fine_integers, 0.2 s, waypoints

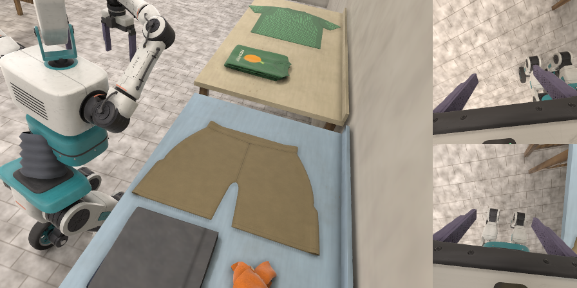R 370 50 1019, 0 0 -100, 0 -100 0, 128. L 302 363 978, 0 0 -100, 0 -100 0, 128. Base. Camera -485 -901 1668, 67 34 -66, 55 -83 12
37023,5002,101880,-31394,27,16,12800,30238,36251,97835,31407,11,-23,12800,0,0,0

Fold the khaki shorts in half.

36858,5129,101918,-31395,21,-8,12800,30163,36254,97878,31409,12,6,12800,3341,0,11
